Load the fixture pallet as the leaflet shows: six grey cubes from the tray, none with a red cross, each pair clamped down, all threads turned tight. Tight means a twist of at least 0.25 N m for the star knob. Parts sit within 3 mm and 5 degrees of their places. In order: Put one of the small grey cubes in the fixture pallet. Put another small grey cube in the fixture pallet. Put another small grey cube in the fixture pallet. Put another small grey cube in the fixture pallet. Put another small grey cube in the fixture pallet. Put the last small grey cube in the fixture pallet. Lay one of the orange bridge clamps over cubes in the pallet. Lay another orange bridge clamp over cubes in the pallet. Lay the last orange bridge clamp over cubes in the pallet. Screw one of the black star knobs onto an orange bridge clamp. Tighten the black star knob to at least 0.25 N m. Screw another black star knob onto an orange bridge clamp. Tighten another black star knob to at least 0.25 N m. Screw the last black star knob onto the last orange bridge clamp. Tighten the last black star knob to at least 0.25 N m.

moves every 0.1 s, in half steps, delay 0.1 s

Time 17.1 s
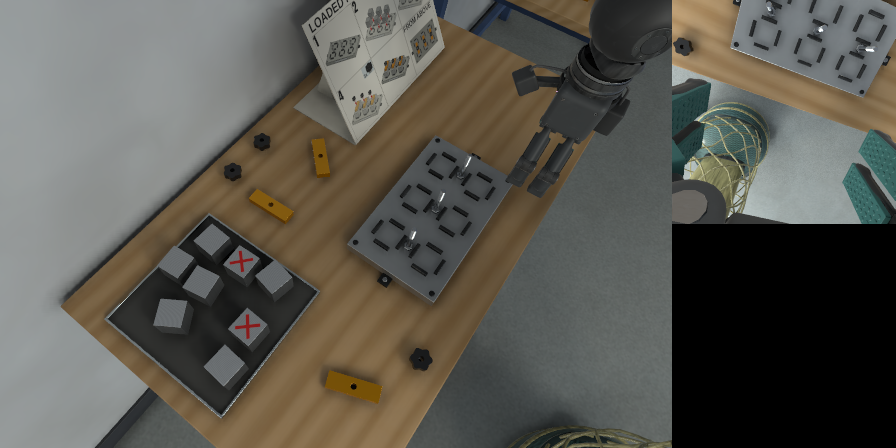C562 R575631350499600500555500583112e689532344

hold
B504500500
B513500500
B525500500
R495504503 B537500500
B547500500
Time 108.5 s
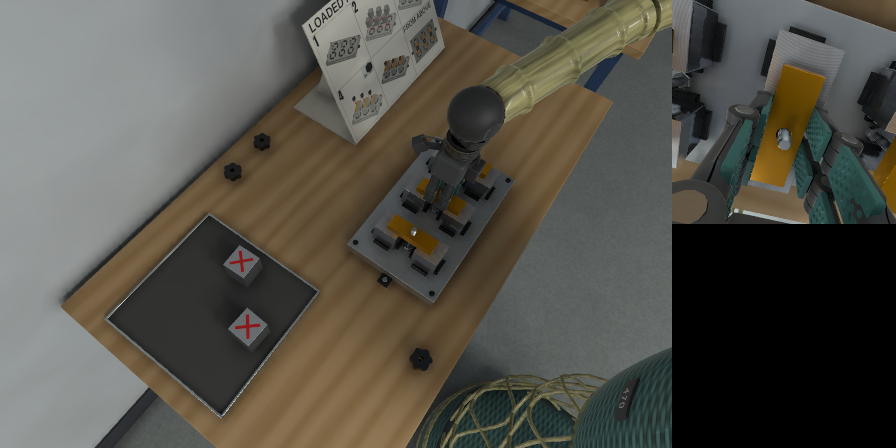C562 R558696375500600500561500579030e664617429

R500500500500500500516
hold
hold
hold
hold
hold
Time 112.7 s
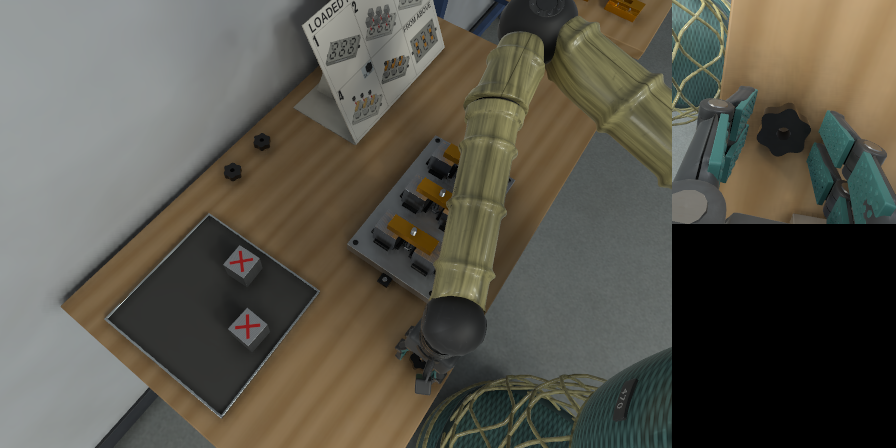C562 R543713296500600500424500565040e582621404

hold
hold
hold
R500480500
R500462504500496500500e513478507
R500454521500474500500e530472518
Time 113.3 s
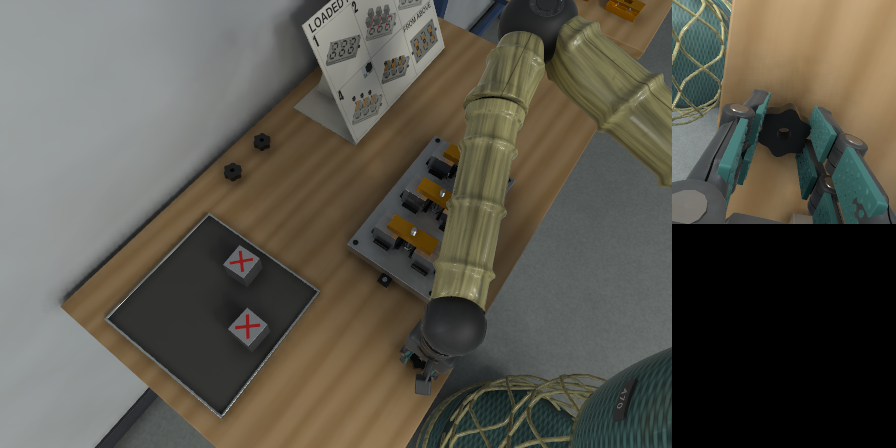C562 R543710296500600500423500564035e583618405

R498454539500452500500e546466528
R499460550500436500500e555470532
R499466555500428500500e556482529
R499470557500426500500e558486528
R498472560502426499500e558488528
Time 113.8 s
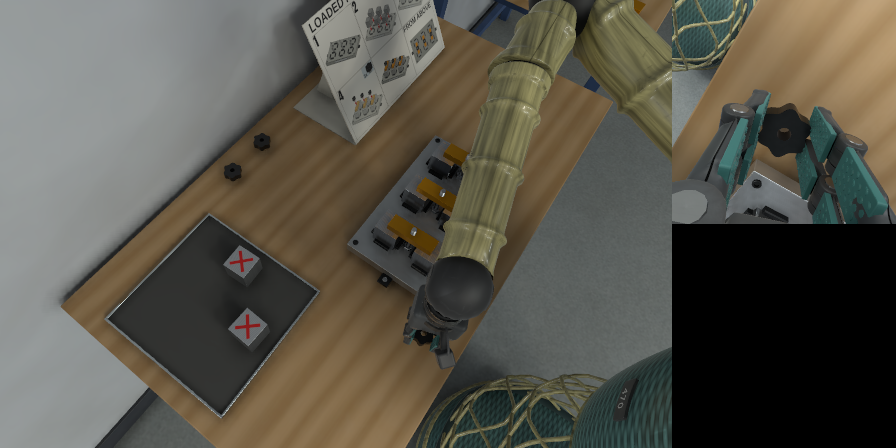C562 R543699308500600500402500518035e598612413

R500472559502426499500e560486527
R499470557500428500500e557490522
R498470556500428500500e557492522
R499472557500426500500e555492518
R499472557500426500500e554494517
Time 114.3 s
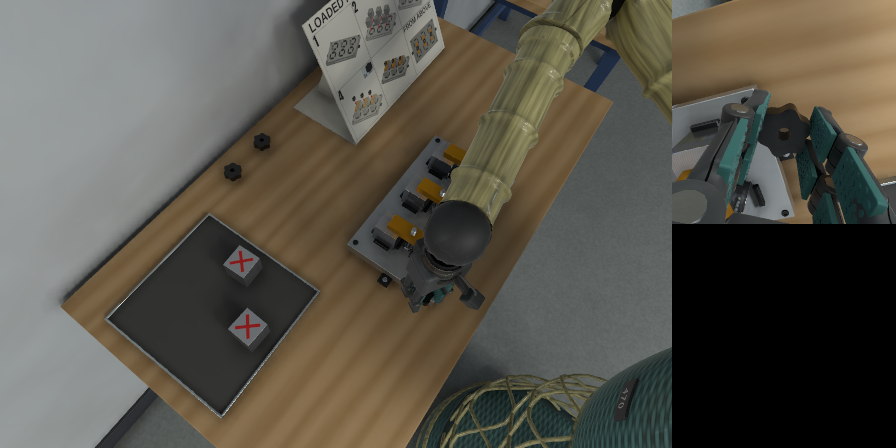C562 R542692324500600500413499451035e614610420

R497470558502426499500e552496518
R499470557502426499500e552500518
R499472557500426500500e549498512
R499476557500426500500e547502511
R499482557502426499500e542508512
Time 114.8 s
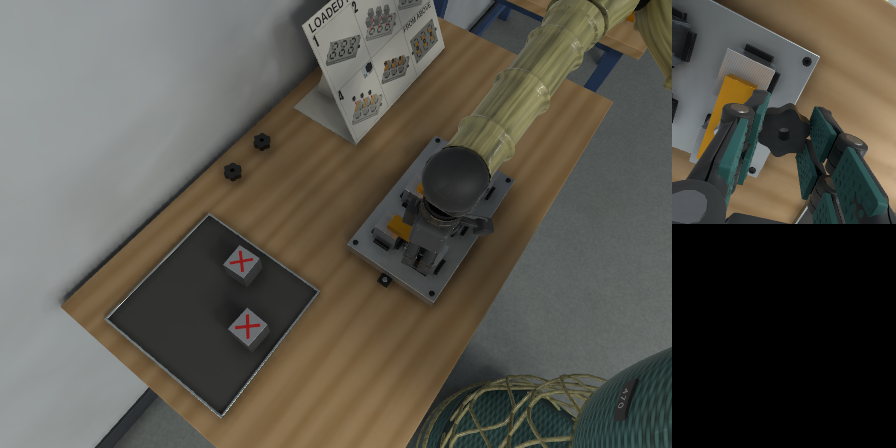C562 R542684340500600499465499406035e628609424

R499490553502432499500e537508510
R497496547500440500500e531510506
R500504534500456500500
R500510521500474500500
R499510507502488499500
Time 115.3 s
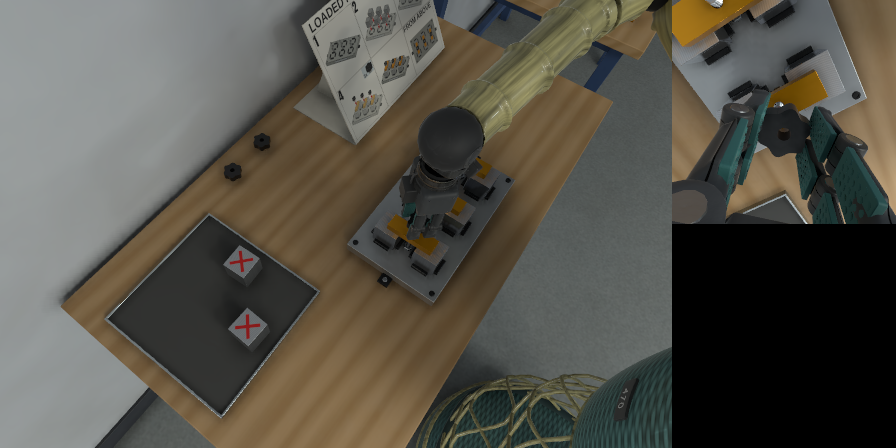C562 R542683353500600500517500402035e636612426

R498510501
hold
hold
hold
R501502497498498501500
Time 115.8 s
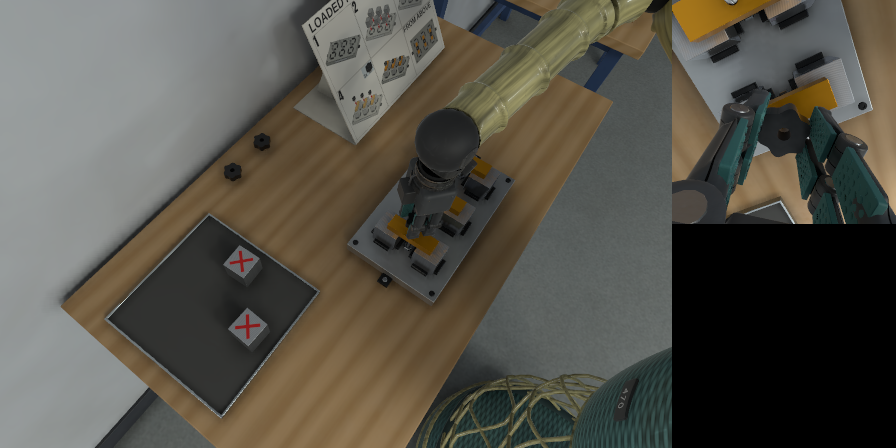C562 R542684353501600500520500402035e636612426

R501504497
R501504497
R501504497501500502500
hold
hold
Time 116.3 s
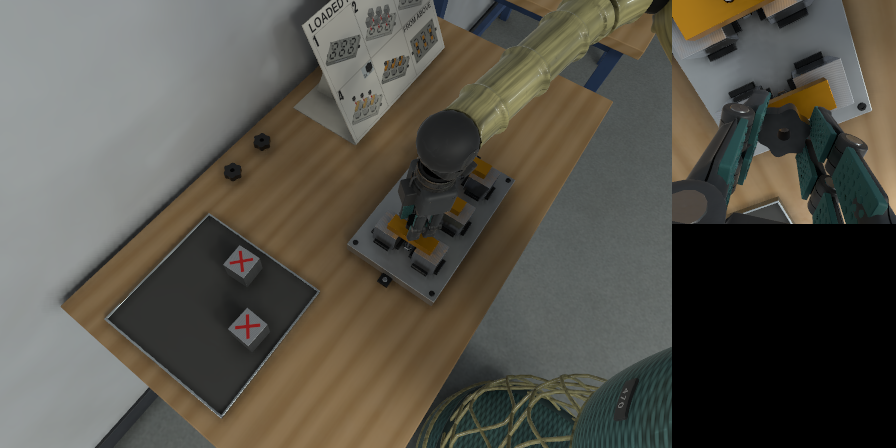C562 R542686353499600500521500402035e636613426

R500498500
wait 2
R500502500
R498506501
R497510499
R499512498
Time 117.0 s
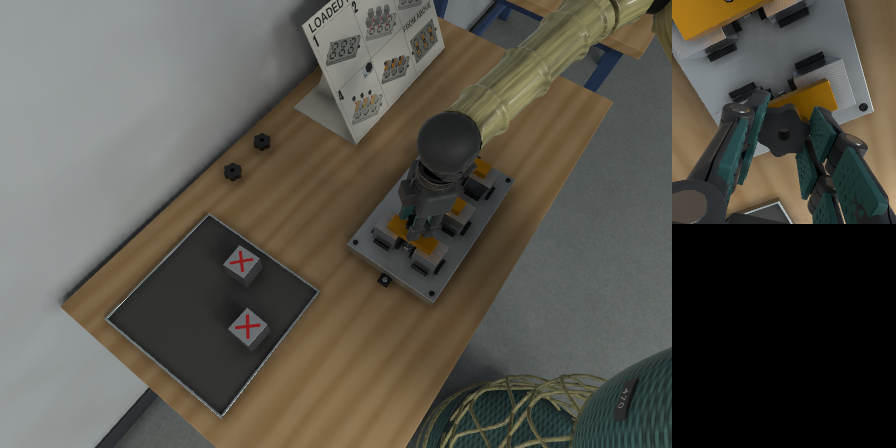C562 R542686353499600500521500402035e636613427

R501510497
R500506500
R500502500
hold
hold
R500502500500538500500e501508502
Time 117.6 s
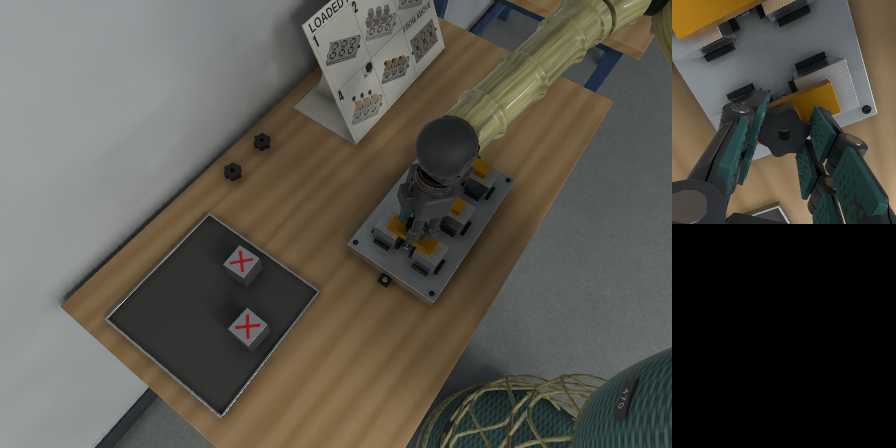C562 R542688353499600500521500402035e636614427

R500502500500576500500
R500502500500594500500e500498500
R499502498500600500500
R499502498500602500500e500496500
R499502498501600502500
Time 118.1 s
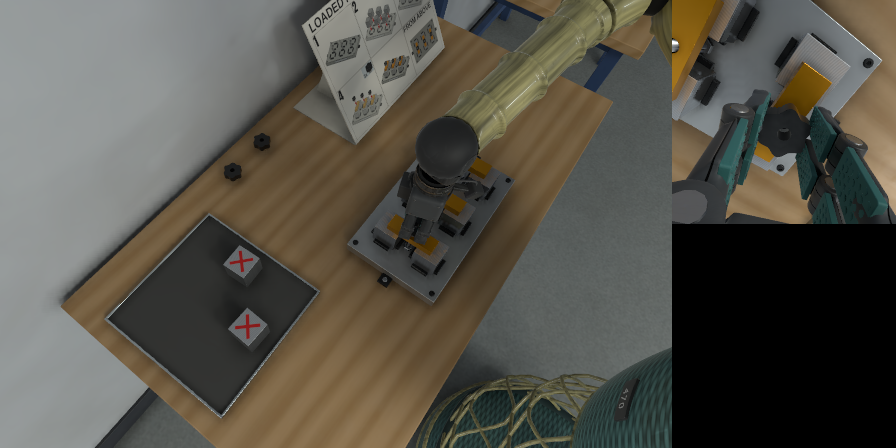C562 R542688353500600500449500414035e635613426

R499502498501600502500e500498500
R499502498500600500500
R499502498500602500500e501498502
R499502498501600502500
R499502498500600500500e497500499
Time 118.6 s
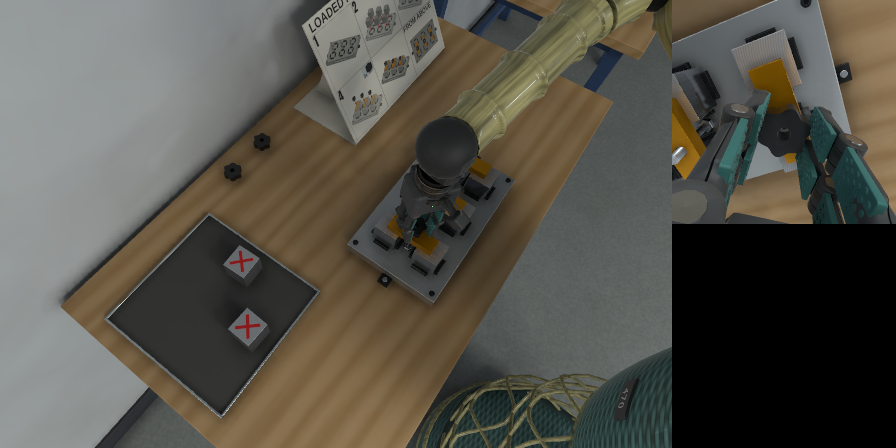C562 R542688353500600501400500491035e635611426

R499502498500602500500
R499502498501600502500e496496497
R499502498502600499500
R499502498500600500500e496496497
R499502498501600502500e500502500
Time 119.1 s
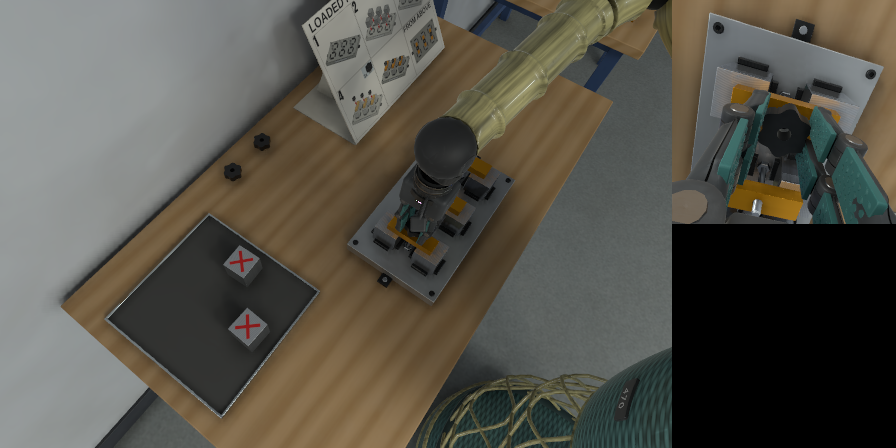C562 R542688353501600500434500576035e635610426

R499502498501600502500
R499502498502602499500e497492499
R499502498502602499500
R499502498503602501500e500494500
R499502498503600501500
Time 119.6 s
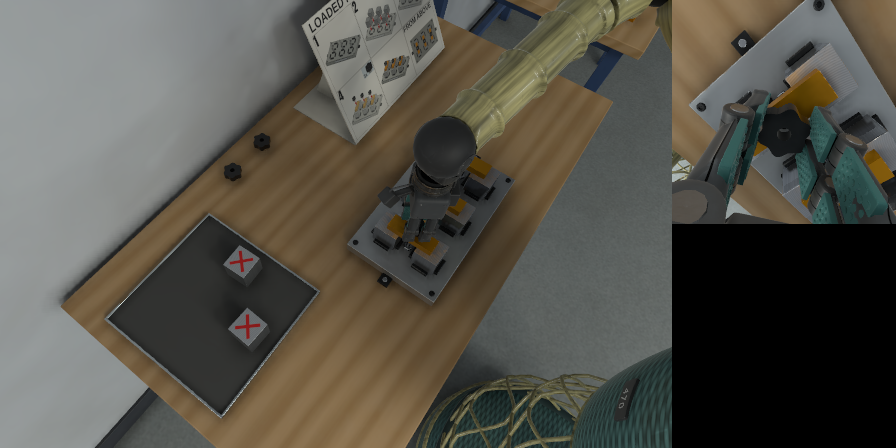C562 R542689353501600500524500597035e635608425

R500502500502600499500e500496500
R500502500502600499500
R500502500502600499500e496494497
R500502500502600499500
R500502500502602499500e496494497
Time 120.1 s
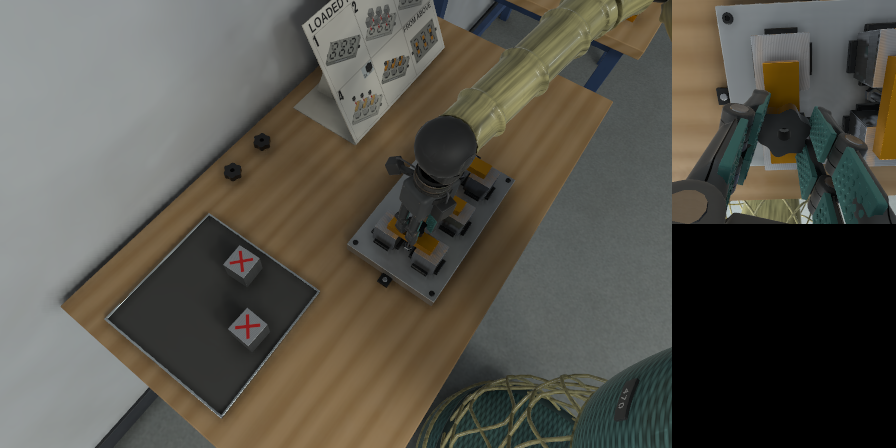C562 R542689353500600499592500538035e635606425

R500502500502602499500
R500502500502600499500e496494497
R500502500502574499500
R500502500500534500500
hold
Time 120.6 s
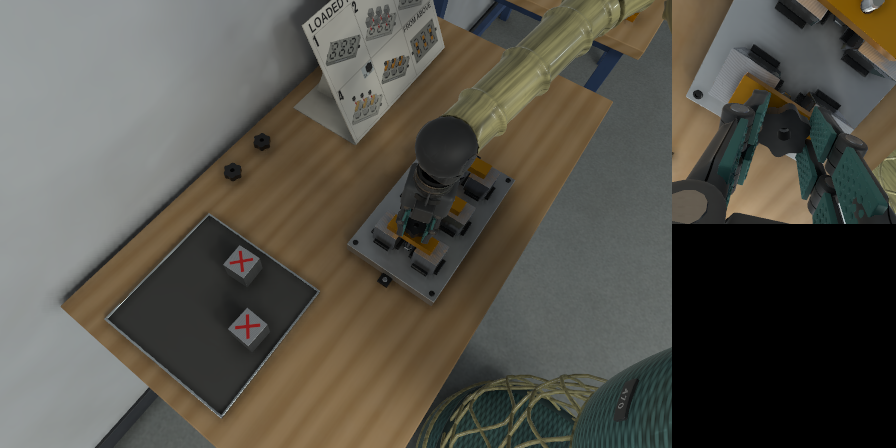C562 R542689353500600499592500460035e635605425

hold
R500502500499498498514
R500502500500490500500
R499502498500456500500e498506501
R499498498500420500500e499510503
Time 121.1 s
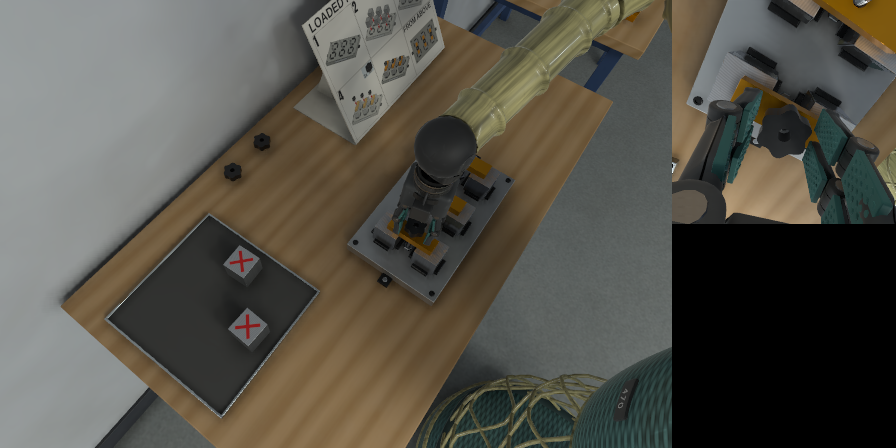C562 R542689353500600499594500465049e635605425

R500498500500402500500
R500500500500400500500e498506501
R499500498500400500500e496514502
R499500498500398500500
R500500500500400500500e497504499
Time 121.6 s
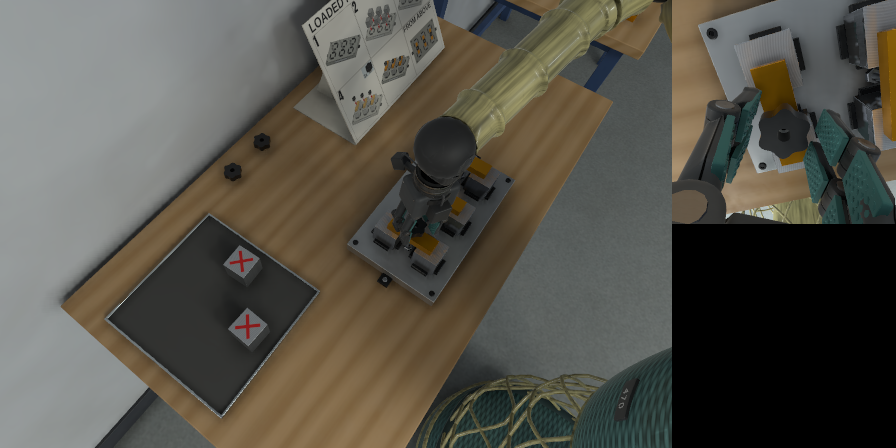C562 R542689353500600499585500553049e635607425

R500498500500400500500e501508502
R500500500500398500500
R500500500500398500500e498508501
R499498498500400500500
R499500498500402500500e498508501
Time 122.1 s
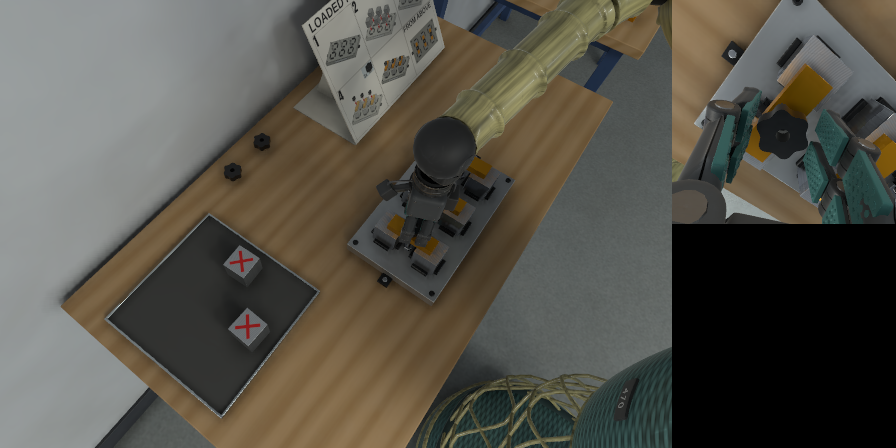C562 R542689353501600500506500600049e635609426

R499500498500400500500e498510501
R500500500500400500500
R500500500500400500500e504506503
R501500497500398500500e501512502
R499500498500400500500
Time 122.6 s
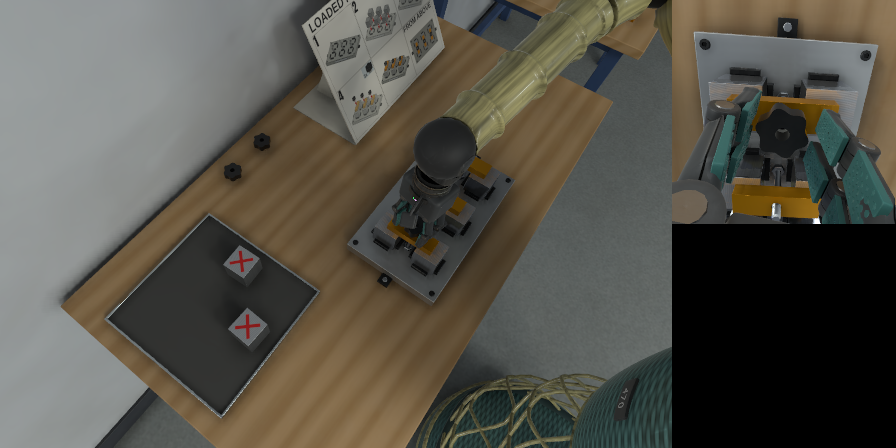C562 R542689353500600500423500564049e635611426

R500498500500400500500e500506500
R500498500500400500500
R500500500500400500500e504508503
R500500500500400500500
R499502498500400500500e501508502
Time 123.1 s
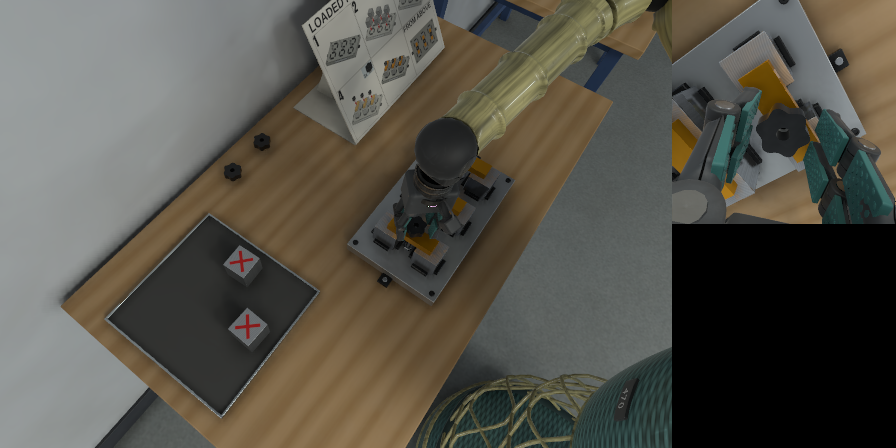C562 R542689353500600500403500475049e635612426

R499500498500398500500
R500500500500400500500e500510500
R500498500500400500500
R500500500500400500500e500508500
R499500498500410500500
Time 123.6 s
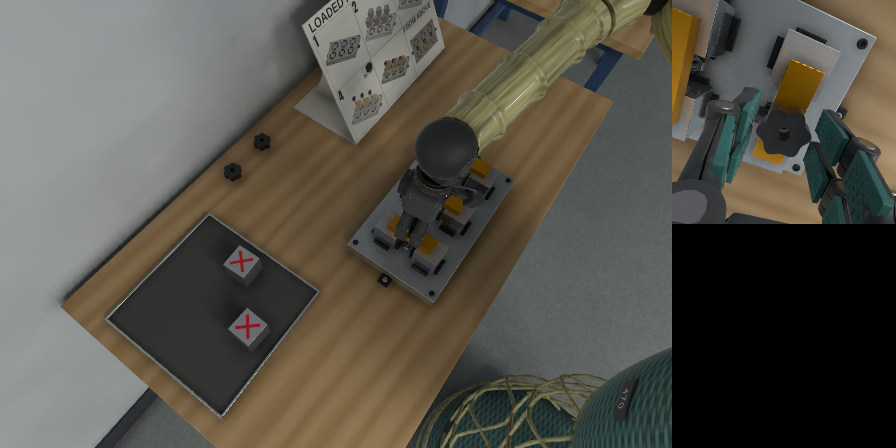C562 R542689353499600500464500407049e635614427

R501500497500428500476e504508503
R502498499500454500500
R500500500
R499500498500514500500
R499500498500542500500
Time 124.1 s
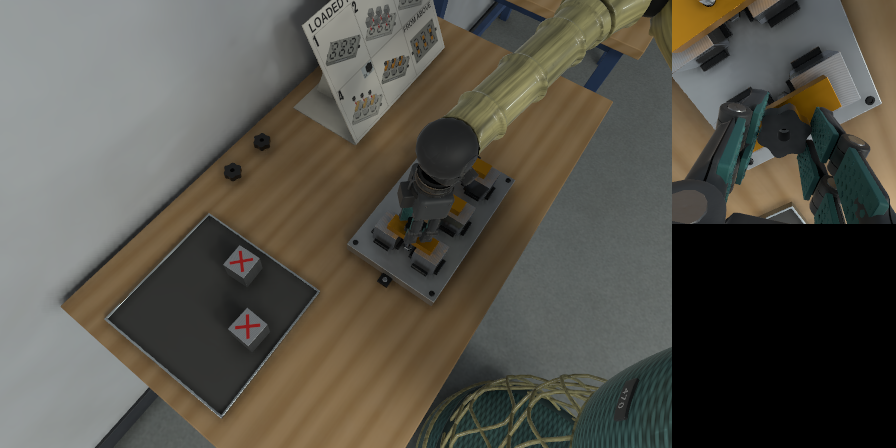C562 R542689353499600500508500400037e636614427

R500500500500568500500e500500500
R500500500500588500500
R500500500500598500500e500498500
R500500500500600500500
R499500498500602500500e497498499
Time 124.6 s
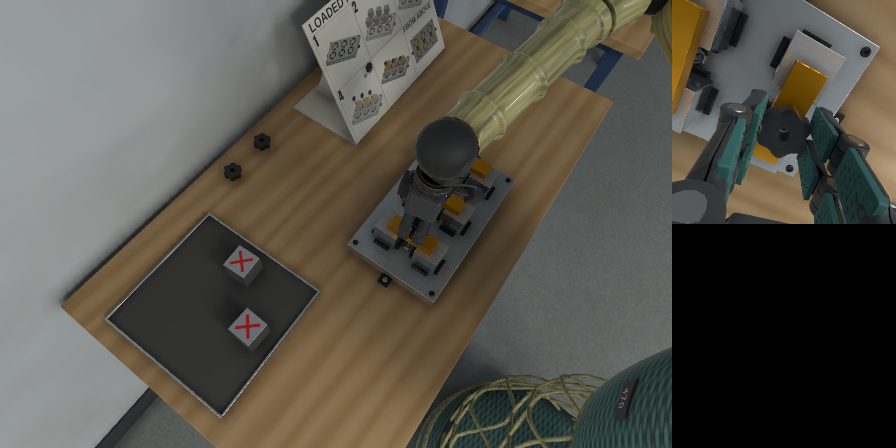C562 R542689353499600500439500421037e635613426

R499500498500600500500
R499500498500600500500e497498499
R499500498501600502500
R499500498501602502500e499492498
R499500498500600500500e500496500
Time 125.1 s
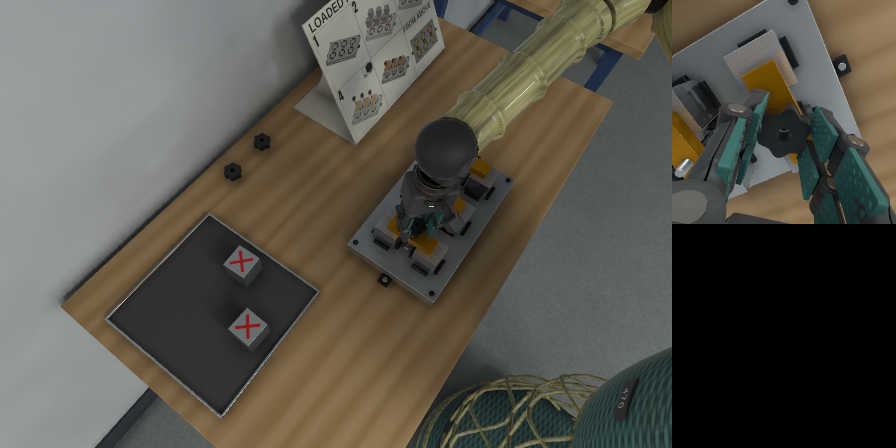C562 R542689353500600501400500503037e635612426

R499500498500600500500
R499500498500602500500e500494500
R499500498500600500500
R499500498502600499500e498496501
R499500498502600499500
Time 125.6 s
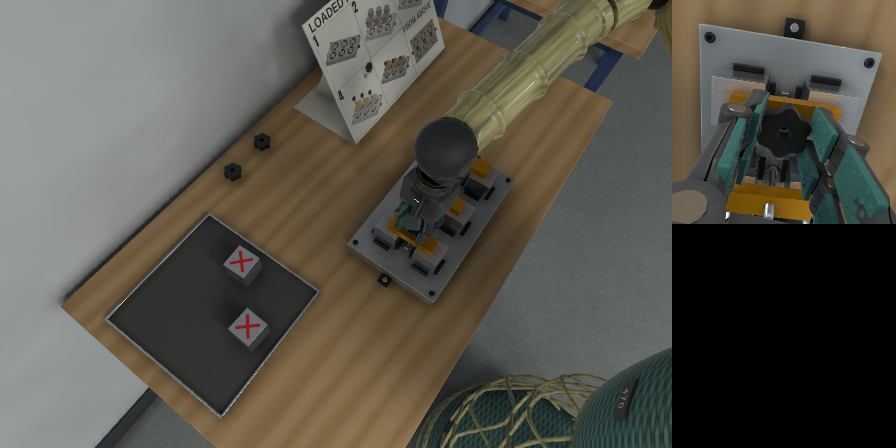C562 R542689353500600500444500583037e635610426

R497500499500600500500e496494497
R497500499500602500500e500498500
R497500499500602500500
R497500499500600500500e499494498
R497500499500600500500e503498501
